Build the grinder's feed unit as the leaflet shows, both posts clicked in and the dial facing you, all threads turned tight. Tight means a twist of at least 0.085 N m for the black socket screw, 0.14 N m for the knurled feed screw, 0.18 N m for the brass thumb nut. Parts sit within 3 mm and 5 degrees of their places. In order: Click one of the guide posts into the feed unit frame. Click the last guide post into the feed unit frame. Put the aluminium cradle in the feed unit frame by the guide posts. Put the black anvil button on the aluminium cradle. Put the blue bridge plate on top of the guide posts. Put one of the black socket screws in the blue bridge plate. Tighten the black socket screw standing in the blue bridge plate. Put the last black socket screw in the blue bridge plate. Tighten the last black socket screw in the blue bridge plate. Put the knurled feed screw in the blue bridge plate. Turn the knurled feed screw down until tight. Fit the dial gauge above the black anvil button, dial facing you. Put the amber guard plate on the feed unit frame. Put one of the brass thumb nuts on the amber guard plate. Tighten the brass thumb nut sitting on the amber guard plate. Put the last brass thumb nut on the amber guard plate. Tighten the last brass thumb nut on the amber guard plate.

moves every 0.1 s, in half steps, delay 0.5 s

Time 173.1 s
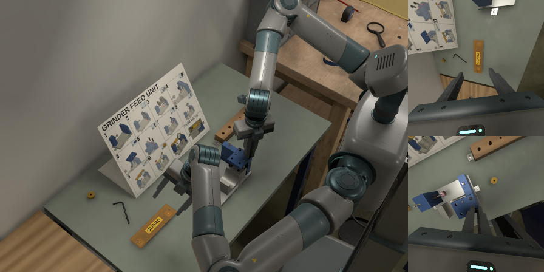C549 R556846525500600500590500544019e579745600 L487830463461592506581537455077e527781376

R502498499500352500500
R503500501500352500500e496530512
R503500501500352500500
R503498501500352500500
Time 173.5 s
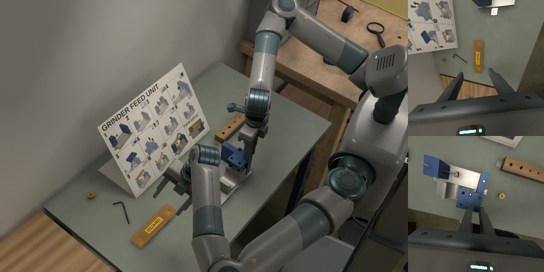C549 R556846526500600500543500590019e578749602 L487830463461592506581537455077e527781377

R504498501500350500500
R503498501500350500500e498524507
R503498501500350500500
R503498501500352500500
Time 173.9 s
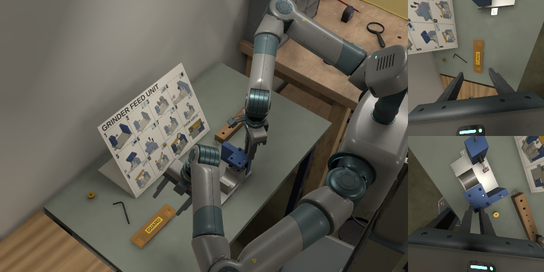C549 R556846525500600500456500590019e577755604 L487830463461592506581537455077e527781377

R503498501500352500500
R503498501500352500500
R504500501500352500500e497522503
R504500499500352500500
